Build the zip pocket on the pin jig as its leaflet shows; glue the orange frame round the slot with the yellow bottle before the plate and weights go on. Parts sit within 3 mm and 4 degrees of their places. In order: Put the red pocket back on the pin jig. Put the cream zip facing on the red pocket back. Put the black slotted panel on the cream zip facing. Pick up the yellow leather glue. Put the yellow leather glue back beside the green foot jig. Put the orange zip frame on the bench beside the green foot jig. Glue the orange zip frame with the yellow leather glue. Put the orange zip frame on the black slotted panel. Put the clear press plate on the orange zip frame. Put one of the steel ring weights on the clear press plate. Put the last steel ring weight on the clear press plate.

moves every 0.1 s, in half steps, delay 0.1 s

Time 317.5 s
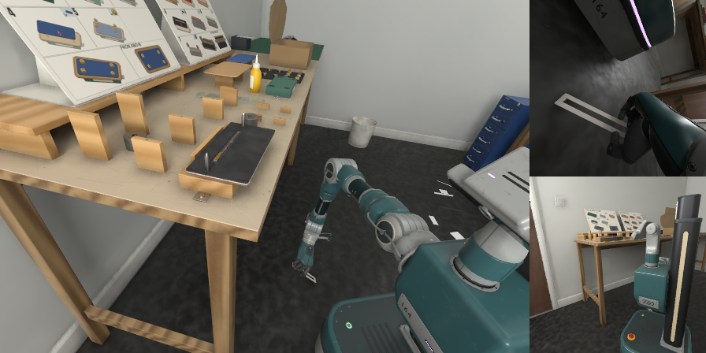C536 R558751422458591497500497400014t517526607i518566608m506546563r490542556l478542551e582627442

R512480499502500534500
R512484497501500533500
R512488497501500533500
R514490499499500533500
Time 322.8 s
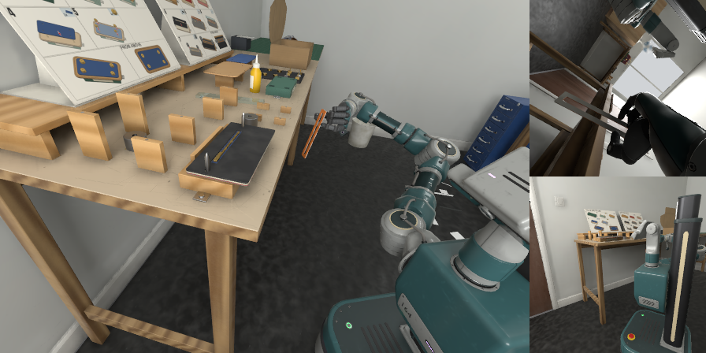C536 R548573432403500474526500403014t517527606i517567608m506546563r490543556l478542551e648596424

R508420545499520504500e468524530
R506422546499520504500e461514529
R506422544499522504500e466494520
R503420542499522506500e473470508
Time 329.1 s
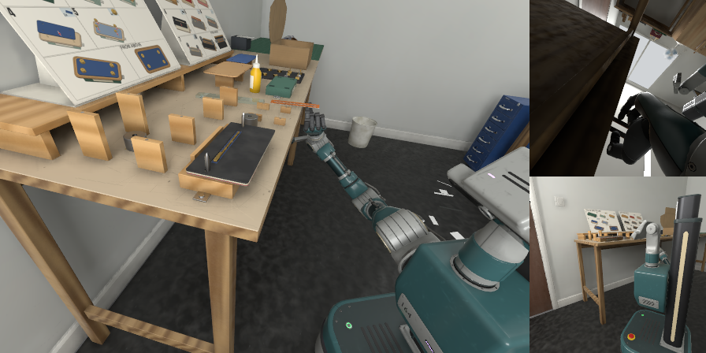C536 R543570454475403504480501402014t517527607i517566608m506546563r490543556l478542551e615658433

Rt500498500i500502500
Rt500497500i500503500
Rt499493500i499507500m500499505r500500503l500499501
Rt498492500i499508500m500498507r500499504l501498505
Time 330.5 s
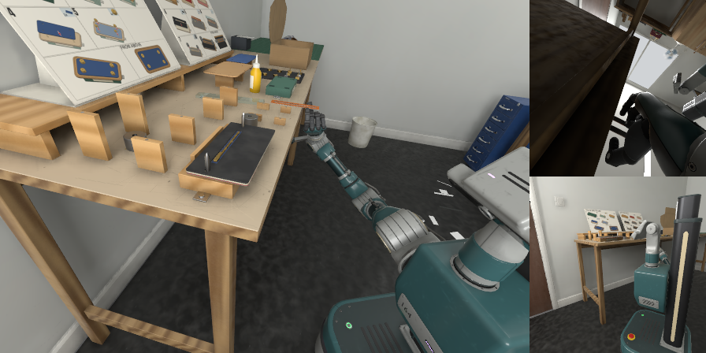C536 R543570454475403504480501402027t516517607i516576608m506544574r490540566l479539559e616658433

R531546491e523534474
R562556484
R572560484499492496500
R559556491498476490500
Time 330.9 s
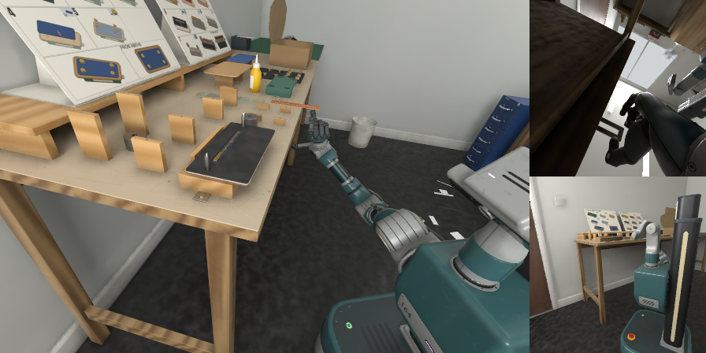C536 R549578453475403504480501402028t516517607i516576608m506544574r490540566l479539559e621664428

R537552500495460485500
R518552508491450479500
R509556514490446474500
R508556517488448472500
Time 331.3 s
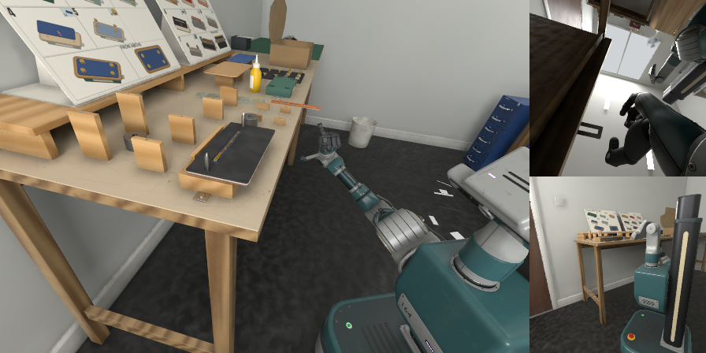C536 R558590453464407501504498400028t516517607i516576608m506544574r490540566l479539559e628665425

R508558519483450471500
R506560519480452467500
R507562521478454466500
R509562521478458464500e513488501
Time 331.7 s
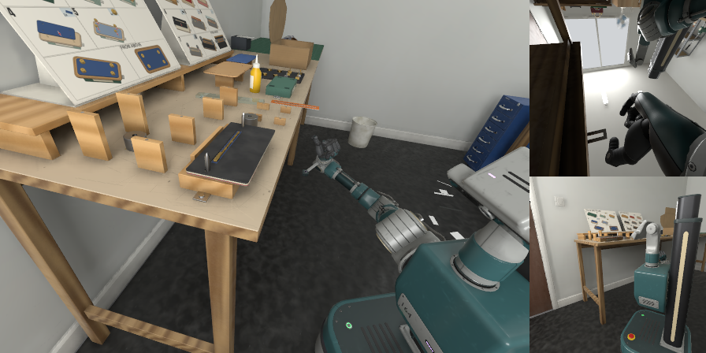C536 R559602456446416494538482409028t516517607i516576608m506544574r490540566l479539559e631660426

R511562522475460462500
R511562522473462461500
R509560523470464459500
R509558523470466459500
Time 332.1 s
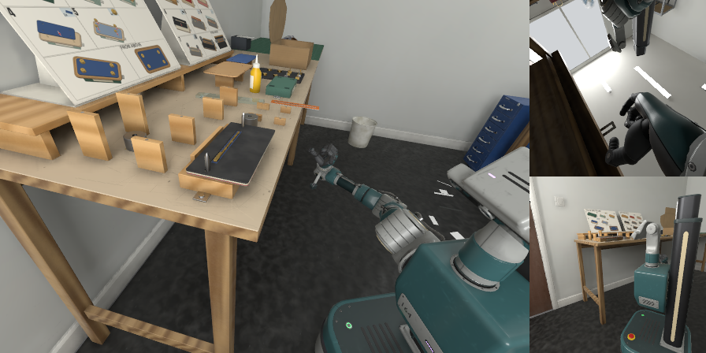C536 R561615461428431489554455429028t516517607i516576608m506544574r490540566l479539559e634657426

R511558522470468457500
R513556520470472456500
R515552519468474456500
R515550519468476456500
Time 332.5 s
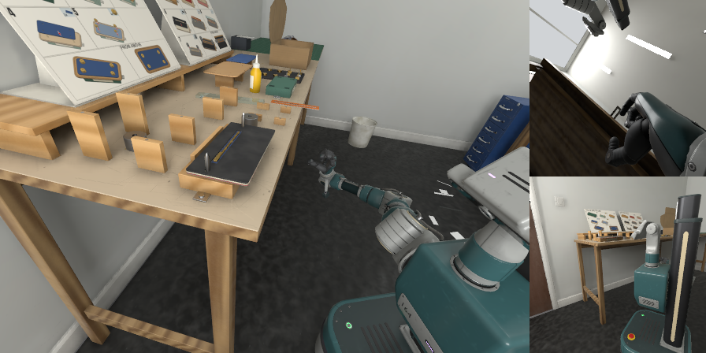C536 R562628465414452483550426454028t516517607i516576608m506544574r490540566l479539559e638652427

R514548517467476454500
R514544515467478454500
R516540515467480454500
R515538513467482452500
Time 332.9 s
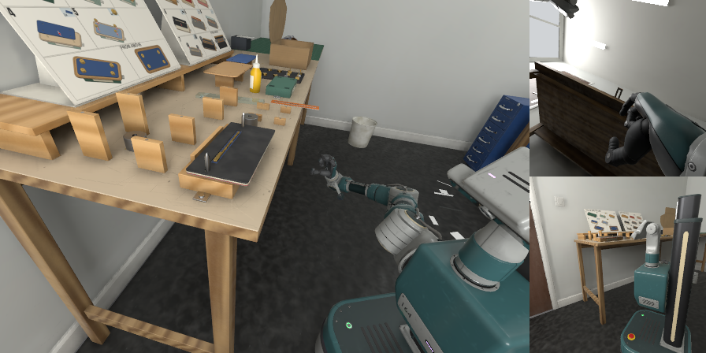C536 R565638469406477475528406482028t516517607i516576608m506544574r490540566l479539559e643645427

R517534511465484452500
R516532509465486452500
R518530506465488452500
R517526504465488452500
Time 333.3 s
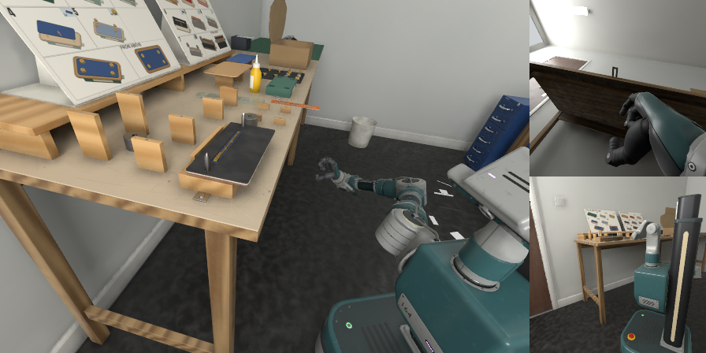C536 R568646471406501466496400508028t516517607i516576608m506544574r490540566l479539559e647635427

R519522504465490452500
R517520502464492451500
R518518500462496451500
R520516498463498453500
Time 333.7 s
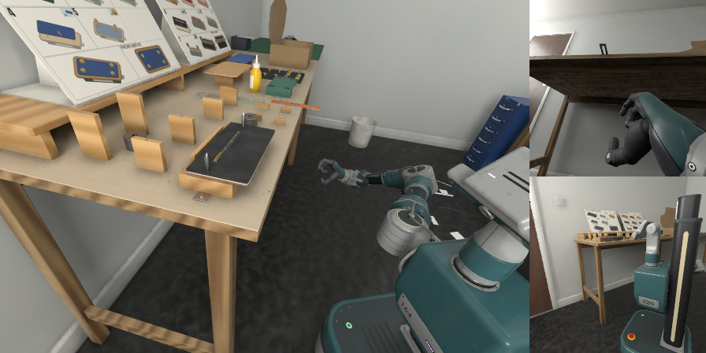C536 R572652472413523456461413531028t516517607i516576608m506544574r490540566l479539559e649621427

R521514495463500453500
R519512494463500453500
R521510493461504453500
R521508493461506453500
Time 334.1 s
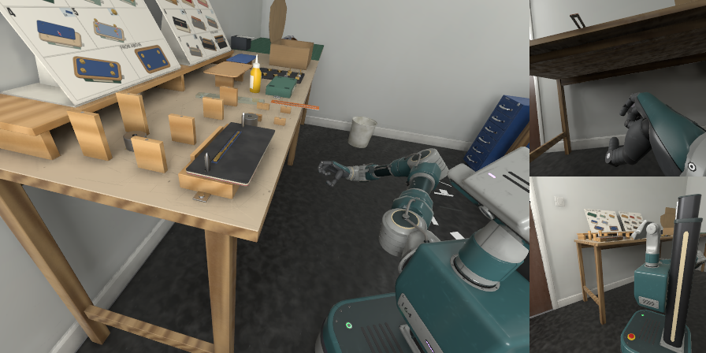C536 R577655471424537447436442551028t516517607i516576608m506544574r490540566l479539559e648605427

R523506491461508455500
R521504491464510457500
R519504492469510462500
R513502493475506471500
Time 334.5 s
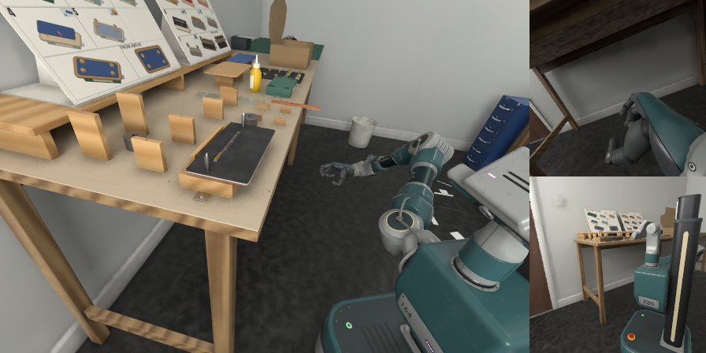C536 R581657470434544439427482566028t516517607i516576608m506544574r490540566l479539559e642589426

R507502494484504483500
R503502497494502493500
R502500498
hold
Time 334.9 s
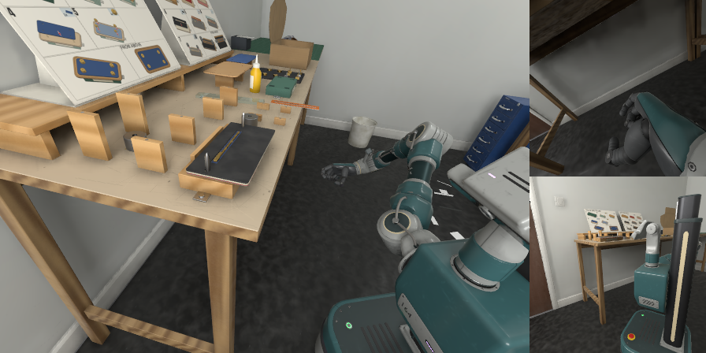C536 R583657468438545436428501570028t516517607i516576608m506544574r490540566l479539559e637583426

hold
R498498500
R498492500e502494500
R500484500e502484500
R500474498e502474502
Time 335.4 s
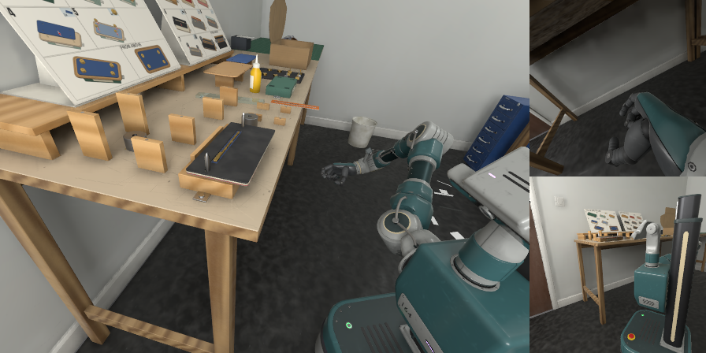C536 R583656468438545436428500569028t516517607i516576608m506544574r490540566l479539559e638582425

R500466498e500464502
R500456498e500456500
R500450500e500452498
R500444498e499448496
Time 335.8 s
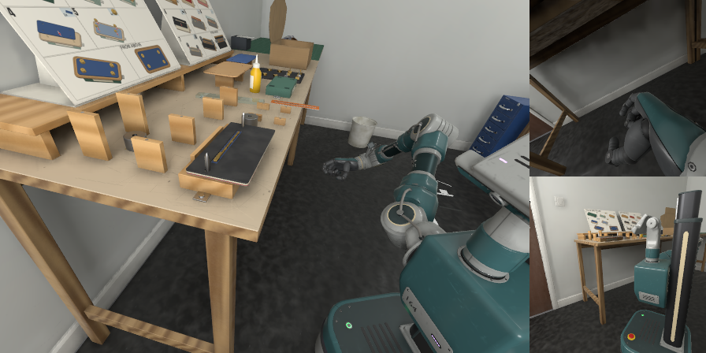C536 R583649468438545436428500569028t516517607i516576608m506544574r490540566l479539559e638575425

R500450498e498452498
R500458498e498458500
R500464500e498462502
R500460498e500460502
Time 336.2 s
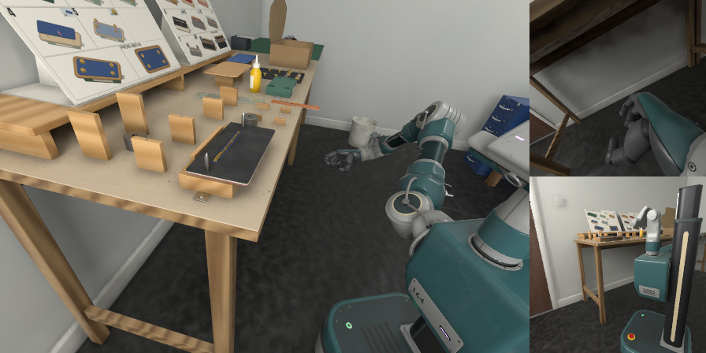C536 R583638468438545436428500569028t516517607i516576608m506544574r490540566l479539559e638565425

R500458498e500458500
R500458498e500458500
R500460500e498460502
R500458498e498458502
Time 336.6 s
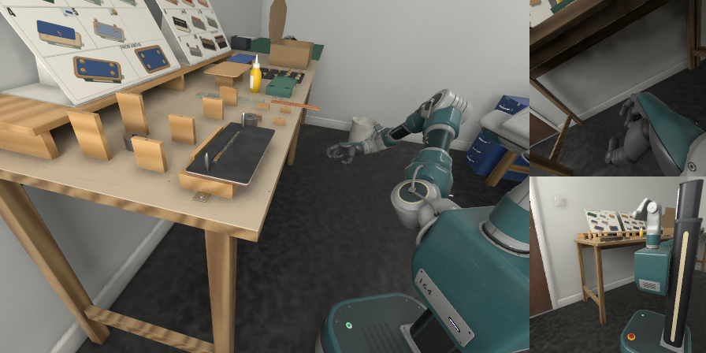C536 R583629468438545436428500569028t516517607i516576608m506544574r490540566l479539559e638556425

R498460498e500458502
R498456498e500456502
R500456500e500456502
R500454498e498454500
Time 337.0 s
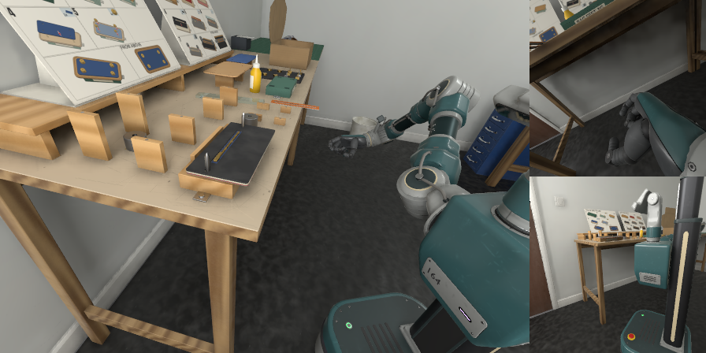C536 R583620468438545436428500569028t516517607i516576608m506544574r490540566l479539559e638547425

R500456498e498456500
R500456498e498458500
R500460498e500460502
R500460498e500458502
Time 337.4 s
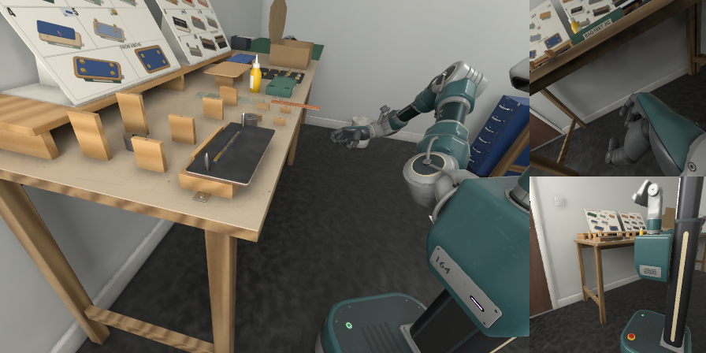C536 R583611468438545436428500569028t516517607i516576608m506544574r490540566l479539559e638538425

R500456498e500456502
R500454498e498454500
R498458498e498458500
R498460498e498460502
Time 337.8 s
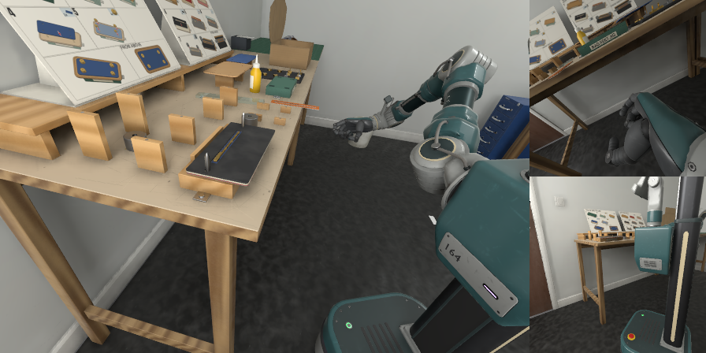C536 R583602468438545436428500569028t516517607i516576608m506544574r490540566l479539559e638528425

R500462498e500462502
R500466500e501464504
R500476500e501472506
R500486498
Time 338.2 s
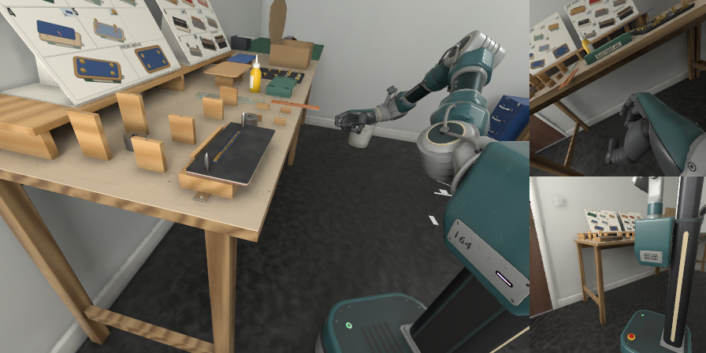C536 R583594468438545436428500569028t516517607i516576608m506544574r490540566l479539559e638520425

hold
hold
hold
R498498498
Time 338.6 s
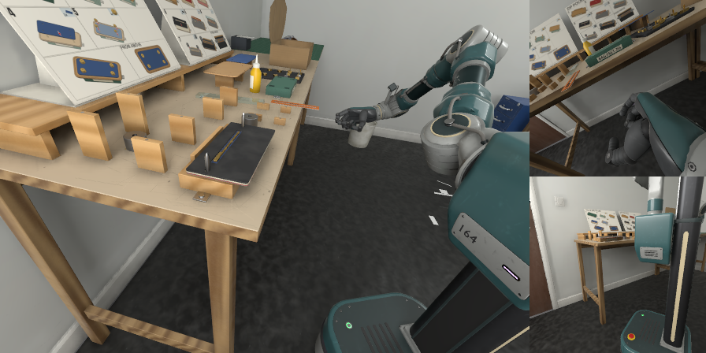C536 R583592468438545436428500569028t516517607i516576608m506544574r490540566l479539559e638518425

hold
hold
R500494498e498494502
R500486498e498486502
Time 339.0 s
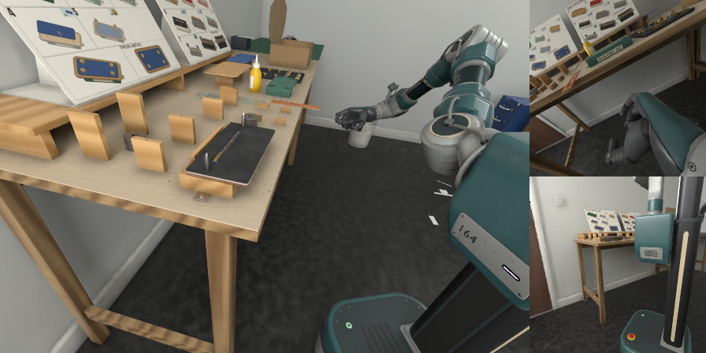C536 R583592468438545436428500569028t516517607i516576608m506544574r490540566l479539559e638518425

R500476498e498476502
R500468498e498468502
R500458498e500460500
R500452498e500454498
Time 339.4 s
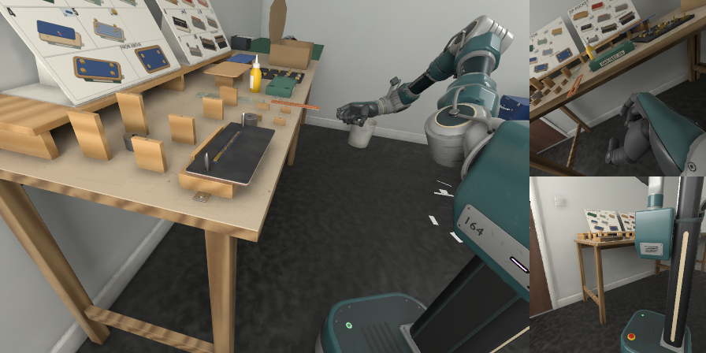C536 R583586468438545436428500569028t516517607i516576608m506544574r490540566l479539559e638513425

R500446498e500450498
R498448498e498452498
R500458498e498458500
R500462498e498462502
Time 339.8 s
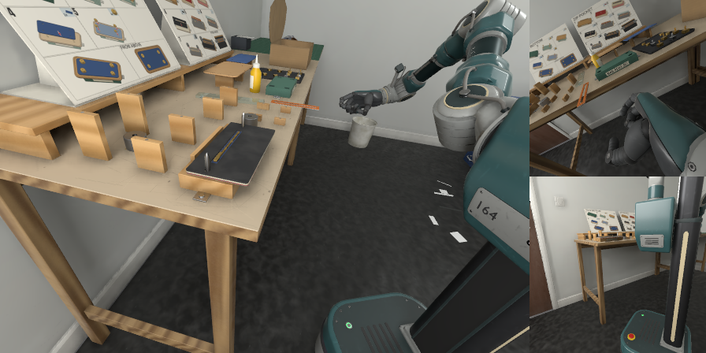C536 R583575468438545436428500569028t516517607i516576608m506544574r490540566l479539559e638503425

R500462498e500462502
R498458498e500460502
R500456498e498456500
R500458498e498458500
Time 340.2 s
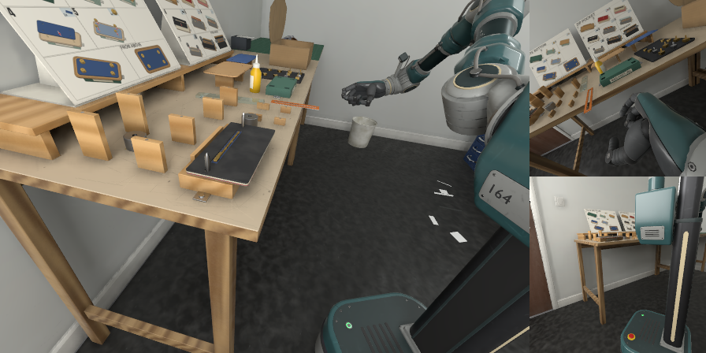C536 R583567469438545436428500569028t516517607i516576608m506544574r490540566l479539559e638495425

R500462498e498462502
R500462498e500462502
R500462498e500460502
R500458498e500458502
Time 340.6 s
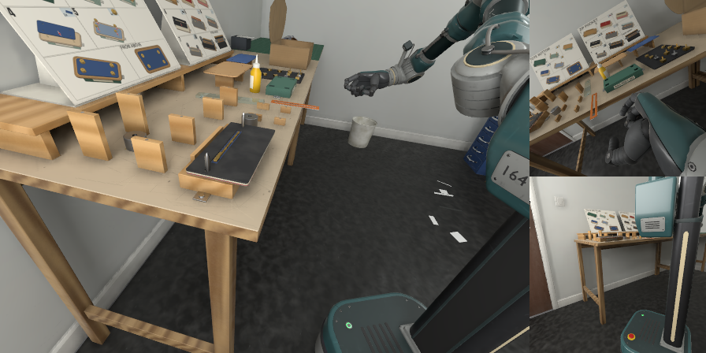C536 R583558469438545436428500569028t516517607i516576608m506544574r490540566l479539559e638486425

R498456498e498456500
R498458498e498458500
R500458498e498458500
R500460498e500460502
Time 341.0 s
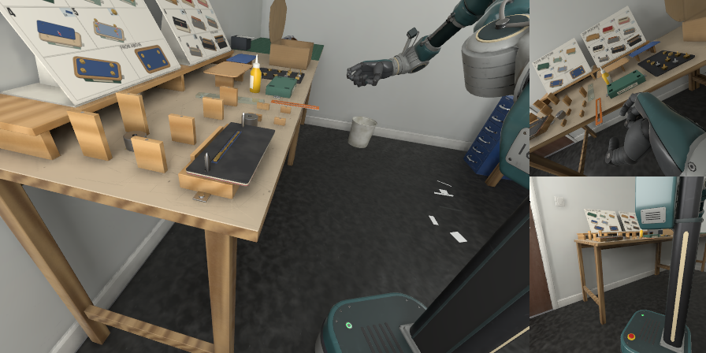C536 R583549469438545436428500569028t516517607i516576608m506544574r490540566l479539559e638477425

R500458498e500458502
R500456498e498456502
R500454498e498454500
R497458497e498456500
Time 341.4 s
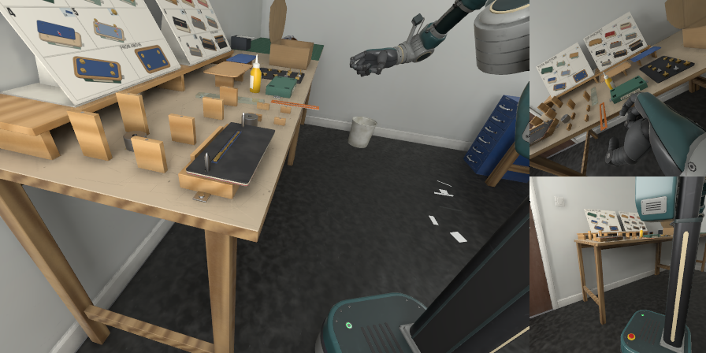C536 R584540469438545436428500569028t516517607i516576608m506544574r490540566l479539559e638468425

R497458497e500458500
R500460498e500460502
R500462498e501462504
R500470498e499466506
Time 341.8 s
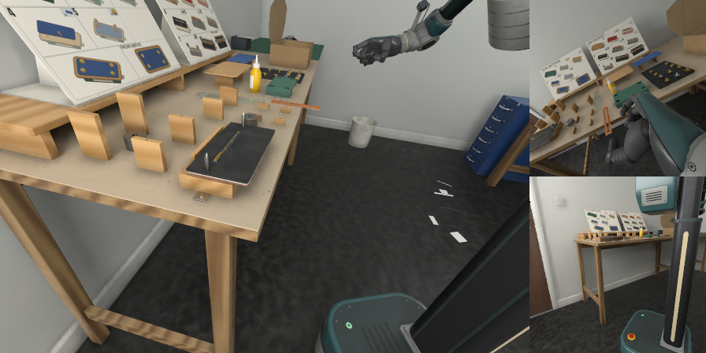C536 R583531469438545436428500569028t516517607i516576608m506544574r490540566l479539559e638459425

R498480498e499476504
R498490498
hold
hold
